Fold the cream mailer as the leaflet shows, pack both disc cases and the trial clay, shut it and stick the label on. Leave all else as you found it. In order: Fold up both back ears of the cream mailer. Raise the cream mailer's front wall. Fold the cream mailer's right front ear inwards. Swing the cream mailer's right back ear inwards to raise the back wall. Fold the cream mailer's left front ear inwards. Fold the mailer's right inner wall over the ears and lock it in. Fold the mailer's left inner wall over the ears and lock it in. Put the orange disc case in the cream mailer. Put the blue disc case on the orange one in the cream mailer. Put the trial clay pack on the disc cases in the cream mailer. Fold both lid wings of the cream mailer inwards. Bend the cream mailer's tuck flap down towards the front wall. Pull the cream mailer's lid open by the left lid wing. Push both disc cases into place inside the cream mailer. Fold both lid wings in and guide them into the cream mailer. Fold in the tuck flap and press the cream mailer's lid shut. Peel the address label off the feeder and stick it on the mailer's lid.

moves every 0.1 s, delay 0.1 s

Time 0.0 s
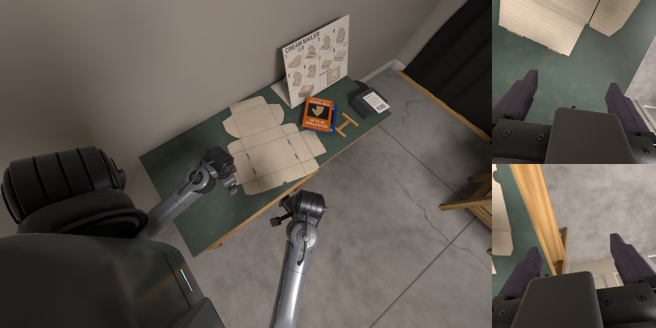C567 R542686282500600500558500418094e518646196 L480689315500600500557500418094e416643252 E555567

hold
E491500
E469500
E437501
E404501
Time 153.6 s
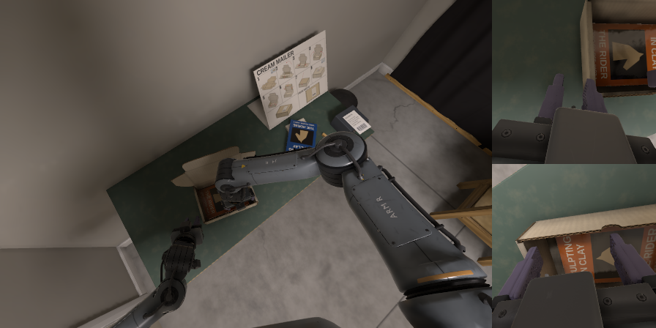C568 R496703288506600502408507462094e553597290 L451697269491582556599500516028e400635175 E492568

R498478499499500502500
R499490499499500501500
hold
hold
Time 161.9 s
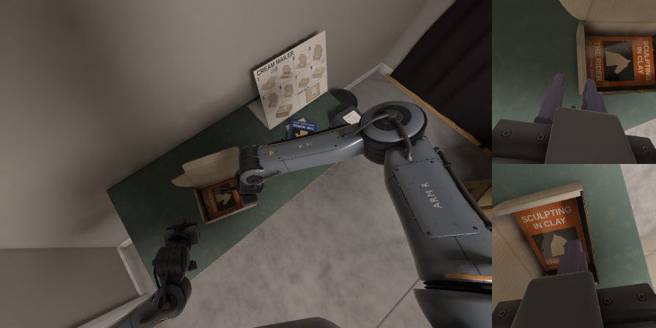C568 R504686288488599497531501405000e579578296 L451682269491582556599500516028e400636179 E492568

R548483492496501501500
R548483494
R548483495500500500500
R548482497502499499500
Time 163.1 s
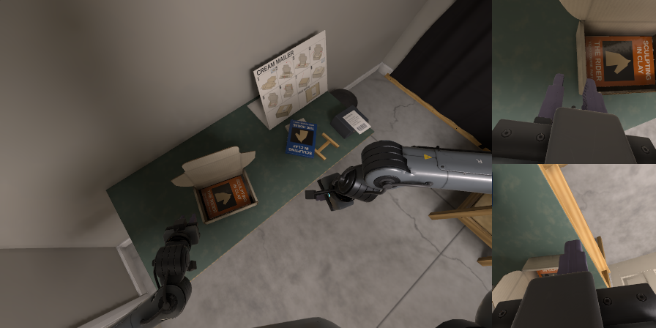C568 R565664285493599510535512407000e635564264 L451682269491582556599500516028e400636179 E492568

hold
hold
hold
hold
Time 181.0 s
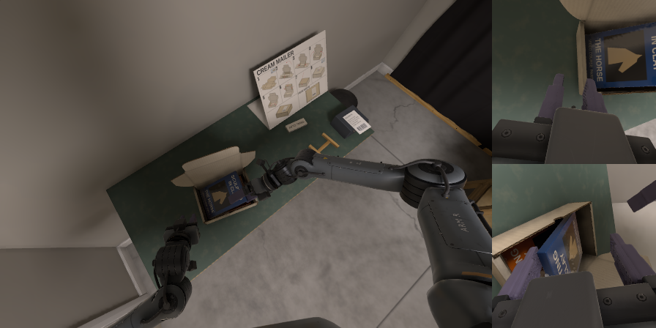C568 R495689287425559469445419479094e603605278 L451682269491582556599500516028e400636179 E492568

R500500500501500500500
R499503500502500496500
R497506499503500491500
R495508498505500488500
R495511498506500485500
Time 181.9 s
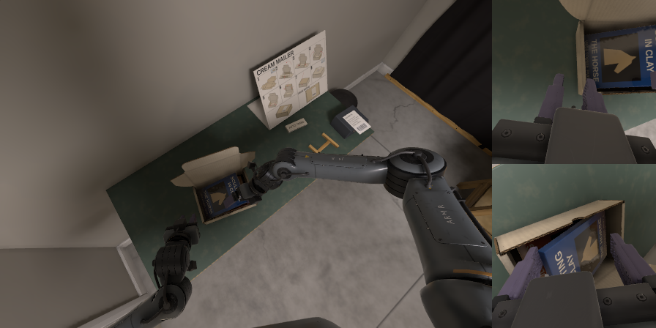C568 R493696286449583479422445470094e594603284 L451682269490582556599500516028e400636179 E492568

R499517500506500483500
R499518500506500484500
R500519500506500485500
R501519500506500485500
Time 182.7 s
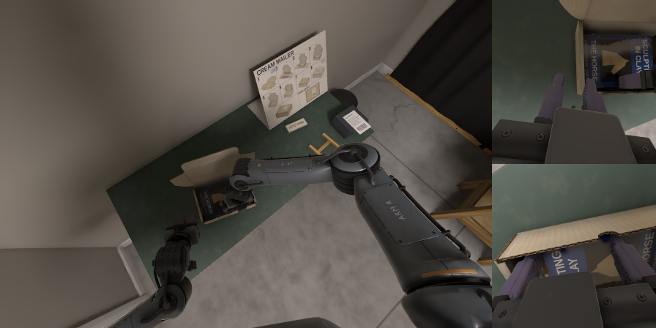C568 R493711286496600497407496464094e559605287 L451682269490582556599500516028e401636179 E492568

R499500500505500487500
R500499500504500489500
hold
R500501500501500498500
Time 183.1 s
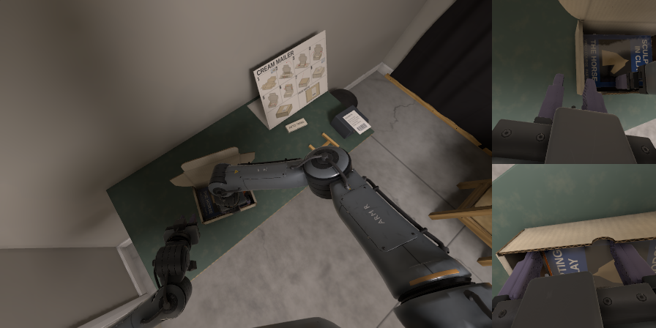C568 R492711286511599503407511464093e548605285 L451682269490582556599500516028e401636179 E492568

R502502501
R504502501
R507502502
R508502502
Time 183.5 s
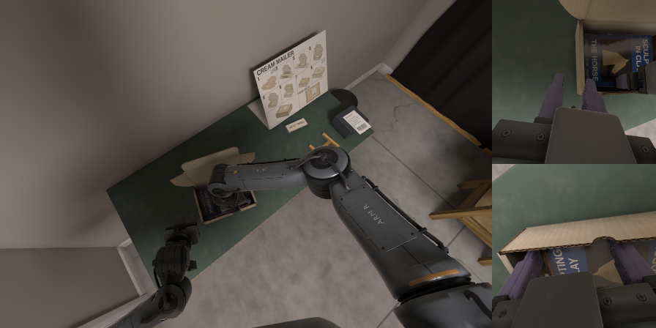C568 R493711287511599503407512464094e548604285 L451682269490582556599500516028e400636179 E492568

R507502502
R505502501
R503502500
R502501500
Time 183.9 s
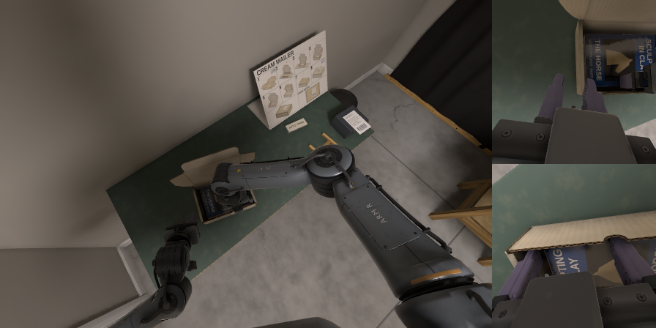C568 R495711287511599503407512465094e550604286 L451682269491582556599500516028e400636179 E492568

R502495500499500500500
R501487499499500501500
R499476499499500503500
R498470499498500504500
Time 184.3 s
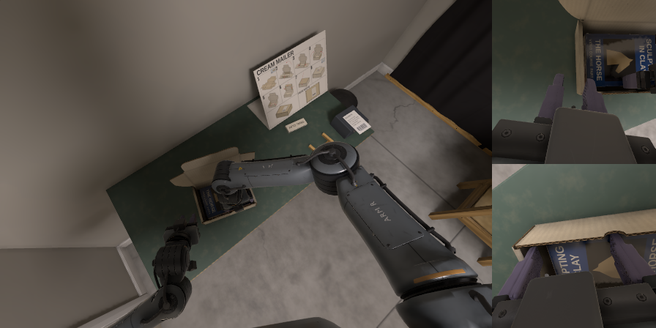C568 R495707287510599502407510464094e551603287 L451682269491582556599500516028e400636179 E492568

R498471500498500504500
R498477499498500504500
R499487499
R500496500
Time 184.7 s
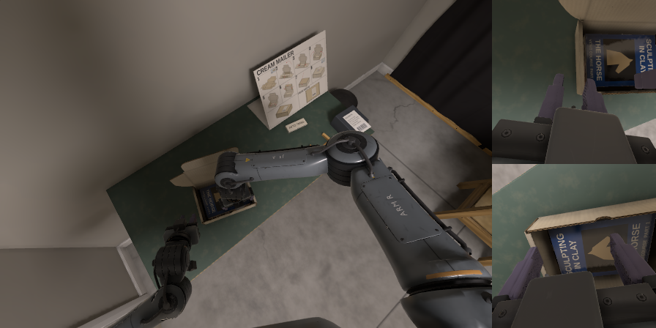C568 R494695287504600500407503464094e558597291 L451682269491582556599500516028e400636179 E492568

hold
hold
R506501505500504501500 L491503507502500499500e479485499
R512502509499508502500 L481507512504500498500e467474493
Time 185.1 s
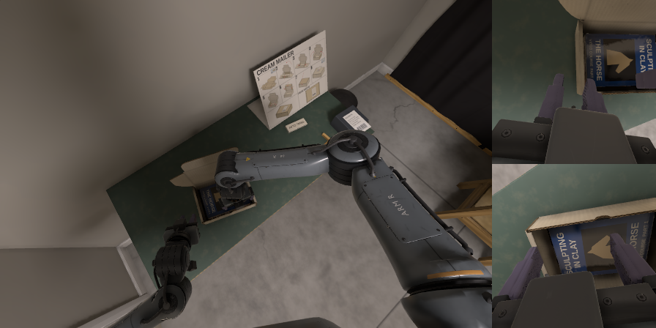C568 R496695288503600500406503467094e560597291 L450682271491581558599499516028e397633179 E492568

R515503512499510502500 L473509514505501497500e465468490
R520504513499512502500 L470511514506503496500e466465492
R522503515499515502500 L466510513508505496500e467464495
R525503515499517502500 L467505508509509495500
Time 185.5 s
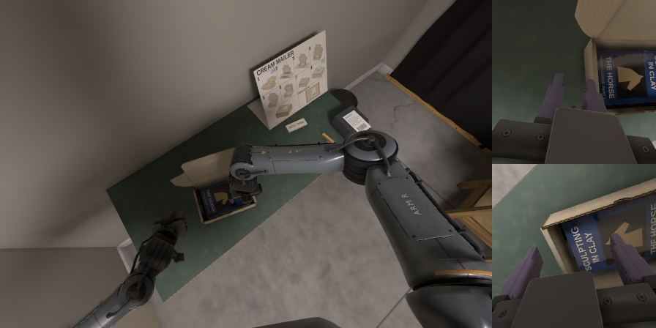C568 R502697293500600498402500482094e567598291 L438686277495577564599495514028e386623176 E492568

R527503514498517502500 L471499501510513496500
R528502514498517502500 L479493493509515498500
R530501514499518501500 L488489486508516499500
R530500513499518500500 L495484480508517499500
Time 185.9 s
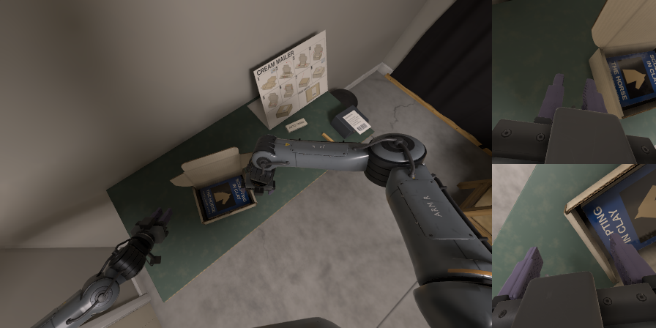C568 R515697299497600496400497508094e581598290 L428685276512567573599490493028e373605175 E492568

R530500513499518500500 L499481476507517500500
R530500512499518500500 L503480474506517501500
R532500511499518500500 L507479471506517501500
R532499511499517500500 L508478469505517501500
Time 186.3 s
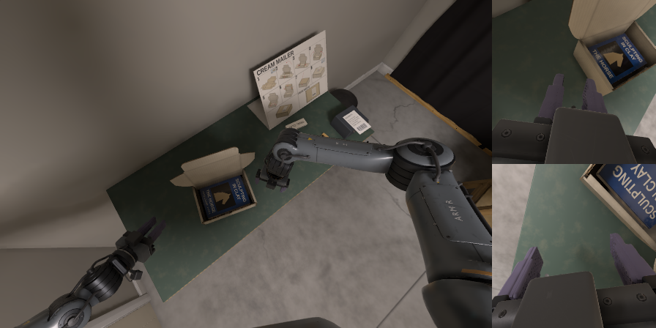C568 R528697305495600496407497536094e593598287 L428676265532560574594492466028e364584179 E492568

R532499511499517499500e523493493 L510477468504518501500
R532499511499518499500 L510478470505518500500
R533498511500518499500 L510480471505517500500
R534498509500517499500 L510482473505517500500
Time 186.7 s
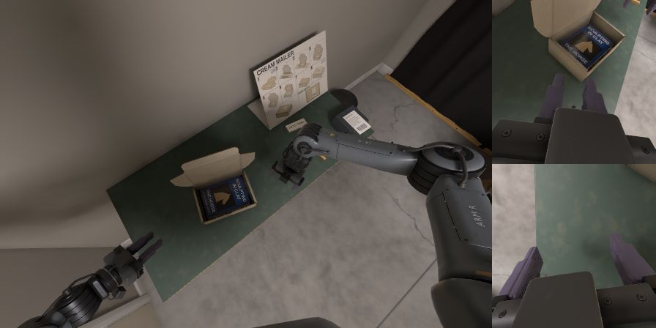C568 R542697310495600496420498560094e603596283 L432666251551555566581496442028e360565191 E492568

R533497509500517499500 L508484478505517499500
R534498510500518499500 L507488483504514499500
R535498509500518498500 L505492488503510499500
R535497508500518498500
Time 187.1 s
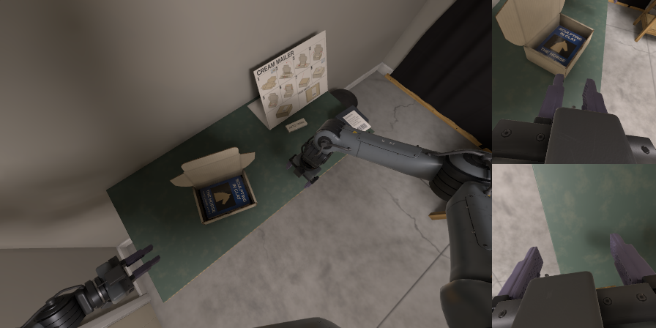C568 R560696314496600497442500581094e615593277 L436659241566550556564499424028e361554201 E492568

R534497509500518499500 L500500499500502500500
R535497509500518499500 L500500500
R534497509500517498500
R534497508500517498500
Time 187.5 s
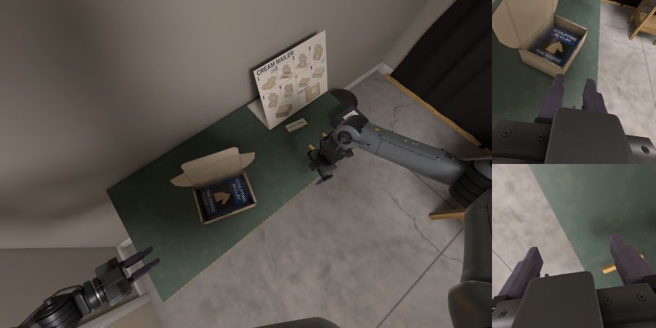C568 R575694318498600498466501594094e622591272 L436659241567550554563499422028e361553201 E492568

R534497508501518499500
R533497507501518499500e512492492
R530497506501517498500
R525497506501514498500
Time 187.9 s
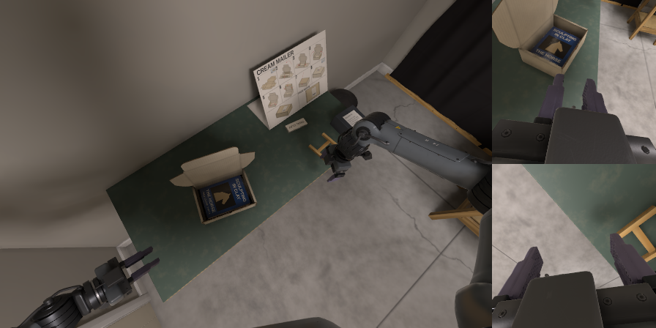C568 R587695323499600500492500600094e625591271 L434661242567550555564499423028e360556202 E492568

R518499504500510499500
R509499502500505500500
hold
hold
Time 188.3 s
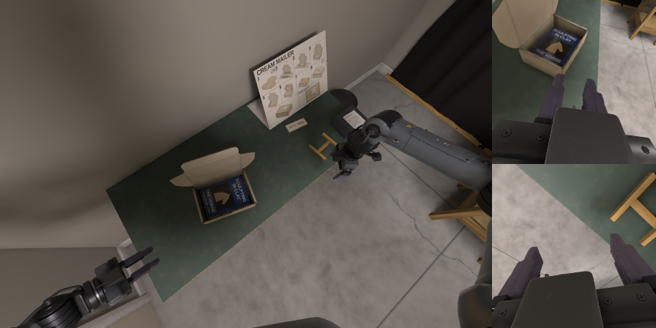C568 R592694324500600500502500600094e626590269 L434661242567550555564499423028e360555202 E492568

hold
B501498502
B503491511
B506480525
B510467540
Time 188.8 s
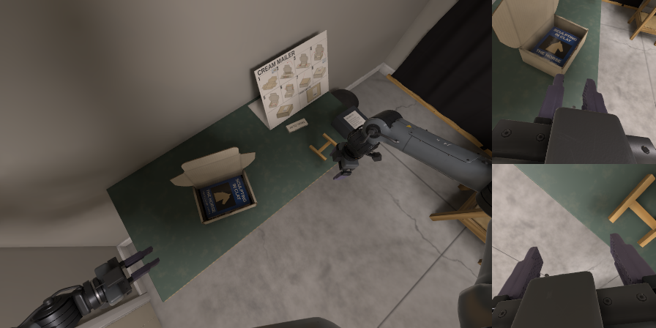C567 R595693329500600500501500600094e631588276 L438659245566551555564500423028e366553203 E492568

B513457552
B516449561
B518444568
B519443570
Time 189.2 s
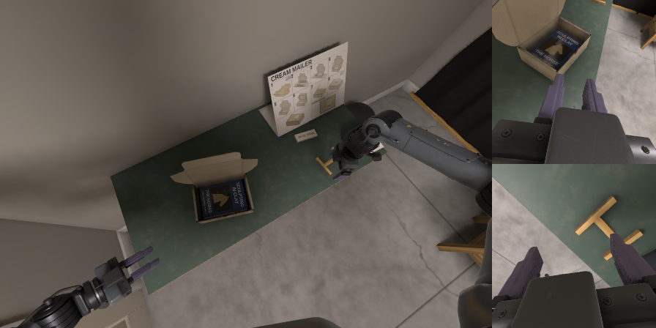C568 R588694334500600500498500600094e626589286 L434660246565550557567499425028e365554200 E492568

B519444569
B517449563
B515456555
B511465543
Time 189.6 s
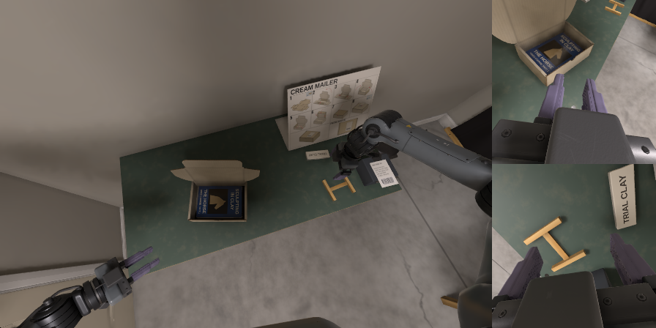C568 R591693332500600500498500600094e628589281 L436660243565550557567499425028e366554198 E492568

B507476529
R499501499 B503489514
hold
hold
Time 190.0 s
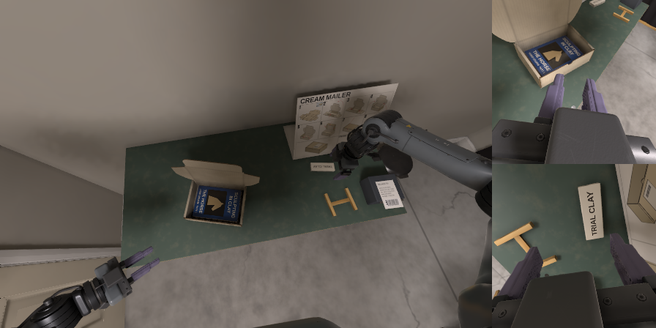C567 R595690328500600500502500600094e629586273 L437657246567550554563499423028e362551206 E492568

hold
hold
hold
R495501502499503504472
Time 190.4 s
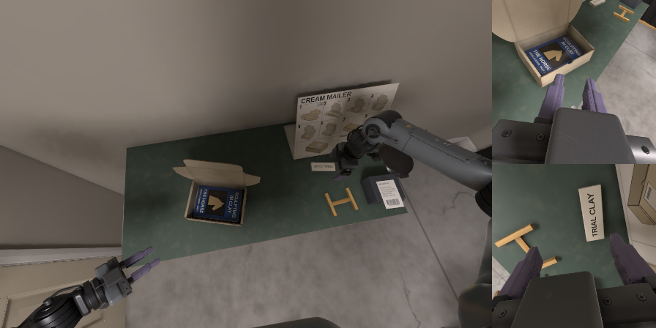C567 R595690327500600500502500600094e629586272 L437657246567550554563499422028e362551207 E492568

R489503504498507508500
R484504506497509511500
R481505508496510514500
R481504508496511514500
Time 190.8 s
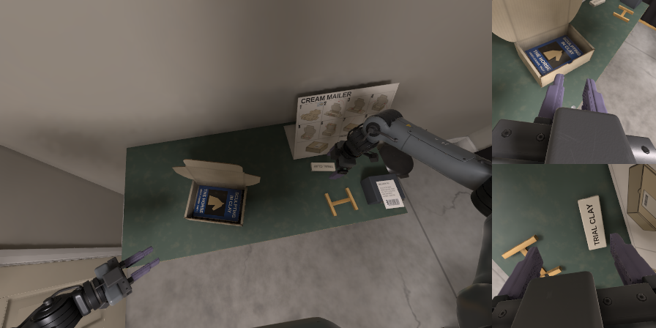C567 R589692329487599497513505599083e627589273 L437657246567550554563499422028e362551207 E492568

R481504508496512514500
R481504508496512515500
R482504509497511514500
R483506510497509512500
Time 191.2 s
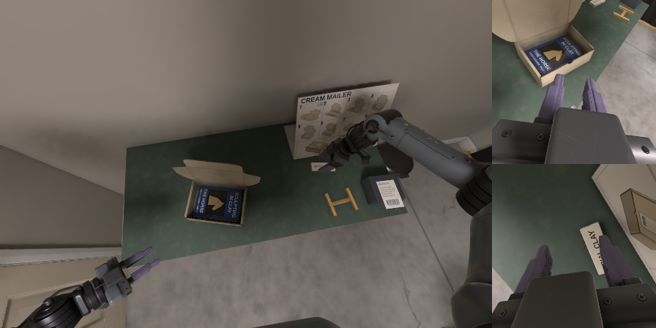C567 R582693333467594495526514595066e625592274 L436657246567550554563500422028e362551207 E492568

R487509510498506508500
R496510508500501501500
R506511505502495494500
R512510503504491489500
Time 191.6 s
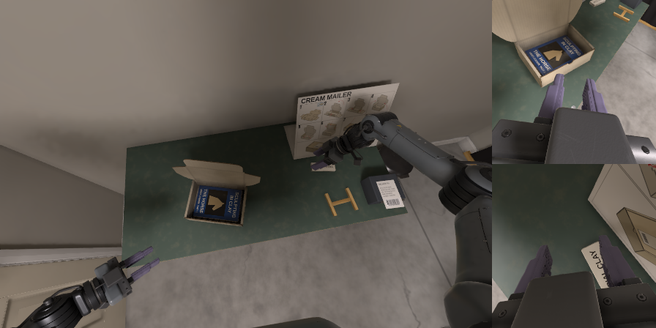C567 R578697337458591496532519593066e619596277 L437657246567550554563499422028e362551207 E492568

R515508500504489487500
R516506498504488486500
R517505499504488485500
R518504499504488485500
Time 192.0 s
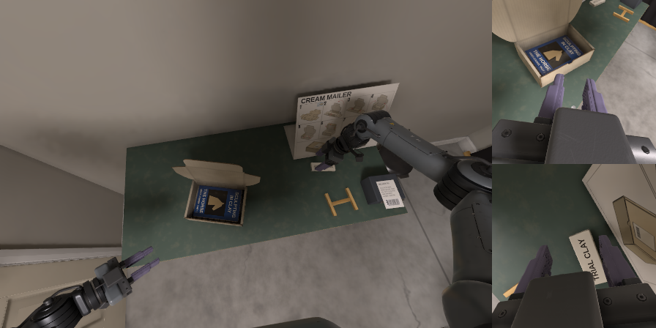C567 R583700337474597496520509597066e618595279 L437657246567550554563499422028e362551207 E492568

R516504499504489486500
R514503499503490488500
R511503499502492491500
R506501499501496495500
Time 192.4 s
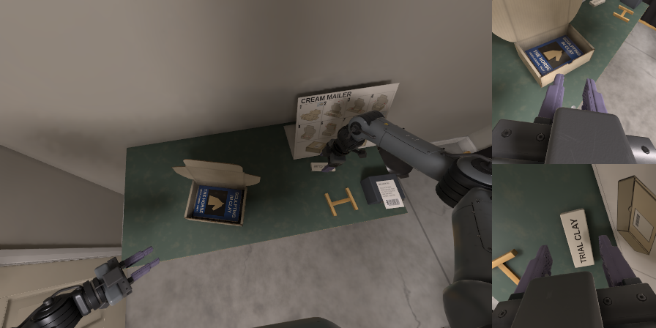C567 R591702337497600499503501600066e617593280 L436657246567550554563499422028e362551207 E492568

hold
hold
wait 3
R500501500
hold
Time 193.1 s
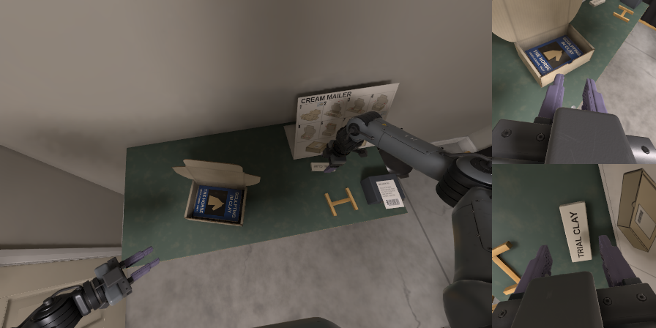C567 R592703336500600500501500600066e617593280 L437657246567550554563499422028e362551207 E492568

hold
hold
R501507500
R502515501
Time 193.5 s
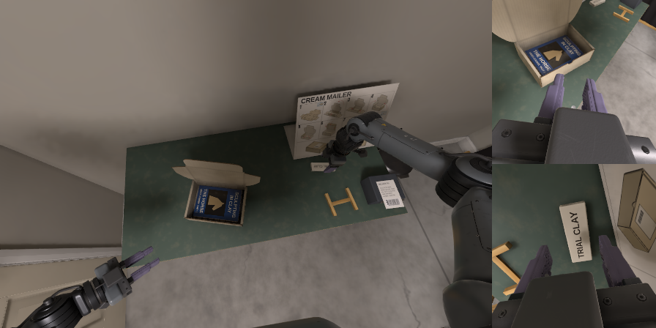C567 R592703336500600500501500600066e617593280 L437657246567550554563499422028e362551207 E492568

R502520501
R503522502
R503522501
R502519501
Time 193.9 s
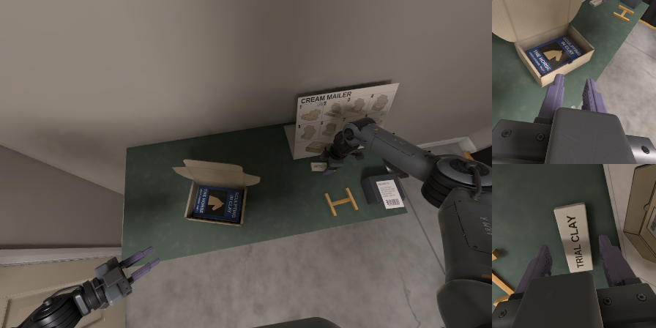C567 R593712337500600499501501600066e613597281 L437657246567550554563499422028e362551207 E492568

R500514501
R500509501501501500500
hold
R501501499
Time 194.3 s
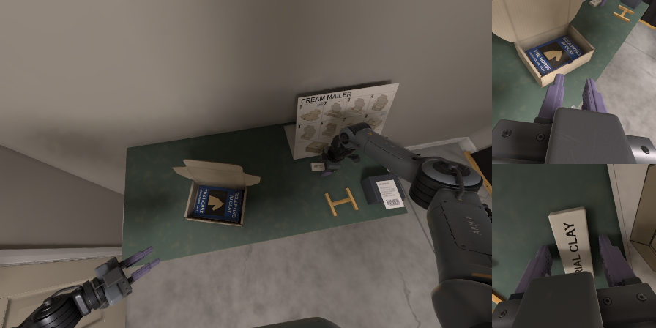C567 R593718337500600500502500600066e609601282 L436657246567550554563499422028e362551207 E492568

hold
R500500500500500500496
hold
hold
R500500500500500500496
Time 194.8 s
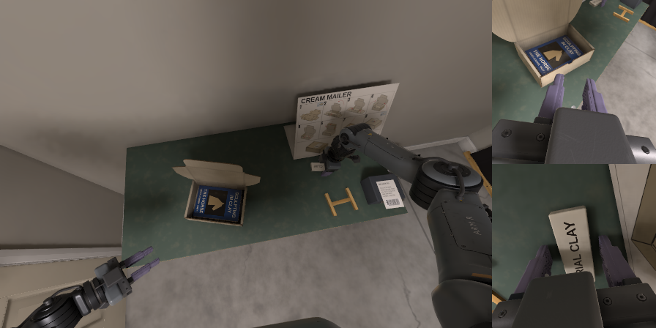C567 R593718337500600500502500600064e609601282 L437657246567550554563499422028e362551207 E492568

R500500500500500500496
R500500500500500500496
R500500500500500500496
R500500500500500500496
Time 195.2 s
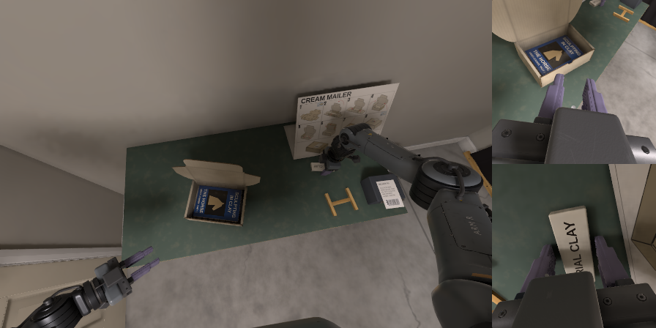C567 R594718337500600500502500600054e609601282 L437657246567550554563499422028e362551207 E492568

R500500500500500500496
R500500500500500500496
R500500500500500500496
R500500500500500500496
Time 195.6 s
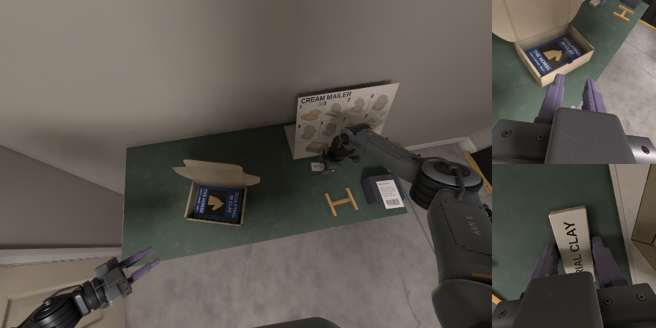C567 R594718337500600500502500600046e609601282 L437657246567550554563499422028e362551207 E492568

R500500500500500500496
R500500500500500500496
R500500500500500500496
R500500500500500500496
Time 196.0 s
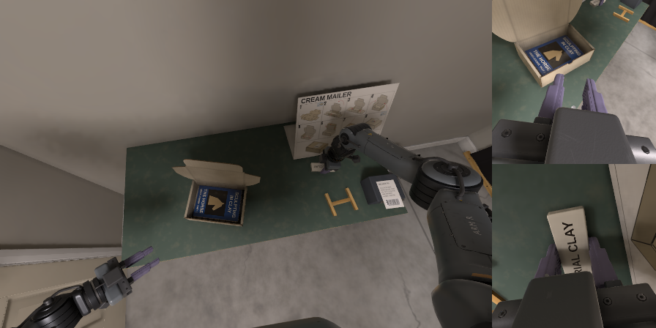C567 R594718337500600500502500600040e609601282 L437657246567550554563499422028e362551207 E492568

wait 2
R500498500
R500490500
R500481501e511486501
R500473501
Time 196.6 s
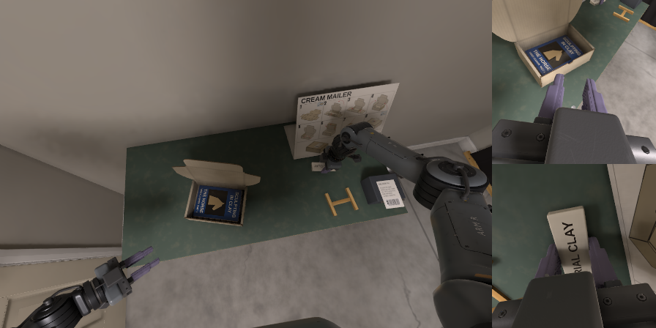C568 R593714337500600500502500600040e612598281 L437657246567550554563499422028e362551207 E492568

R500468500
R500470500
R500477500
R500487500
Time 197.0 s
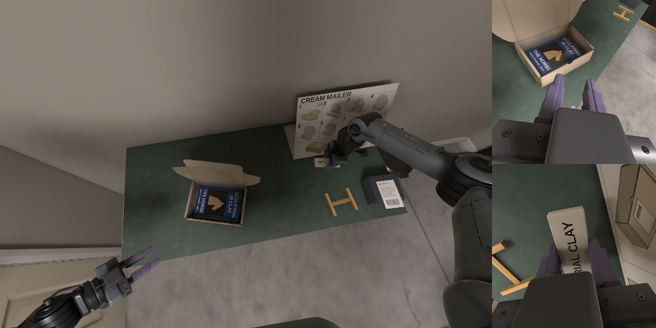C567 R593701337500600500502500600040e618592280 L436657246567550554563499422028e362551207 E492568

hold
hold
hold
hold
R488494494500500501500
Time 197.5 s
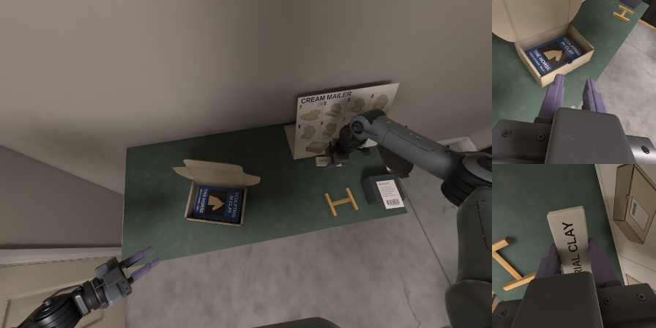C567 R594700337500600500502500600040e618591280 L437657246567550554563499422028e362551207 E492568

R475488486501501503500
R467482480501502505500
R462477476501503507500
R460474475501503507500
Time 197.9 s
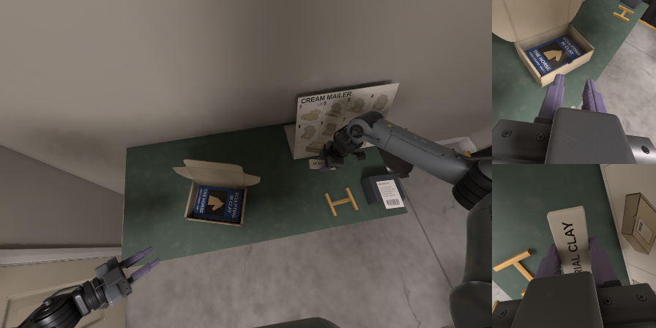C568 R582694331494600502504498600040e622590277 L437657246567550554563499422028e362551207 E492568

R460473475501503508500e513490491
R460472475501504508500
R460472475501504508500
R460473475501503508500
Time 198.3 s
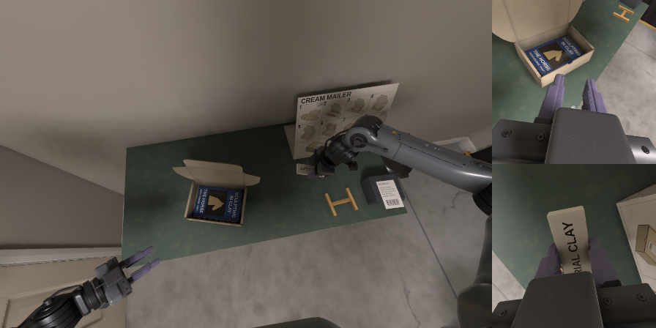C567 R562680318482598505511497599040e629586272 L437657246567550554563499422028e362551207 E492568

R460473475501503508500
R460473475501503508500
R459474475501503508500
R458477476501503507500
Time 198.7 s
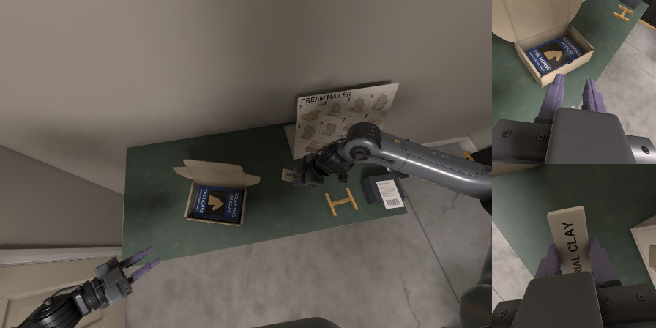C567 R544668307471595508516496599040e630586272 L437657246567550554563499422028e362551207 E492568

R457479477501503506500e488502512
R455482477501503505500
R454487477500502503500
R452493479
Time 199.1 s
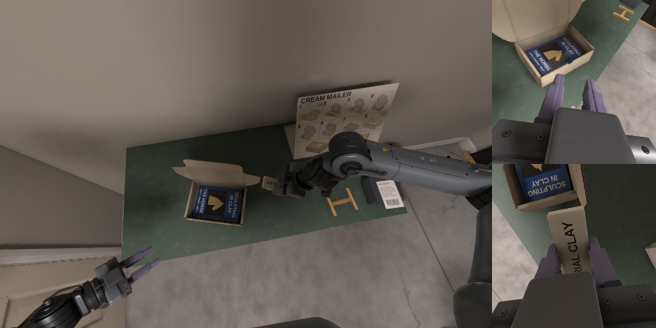C567 R527661298465593511520496598040e625587276 L437657246567550554563499422028e362551207 E492568

R451499481
R452507484499500498500
R453515487498500495500e438509527
R455522490498499492500e434499527
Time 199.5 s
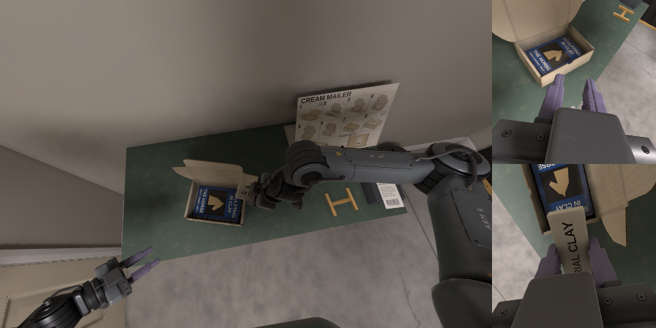C567 R503664289468594509520497598040e598594291 L437657246567550554563499422028e362551207 E492568

R459527494498498491500e432497520
R462532496497497490500e431495513
R463535498497497489500e431499505
R465536500498497488500e433507496
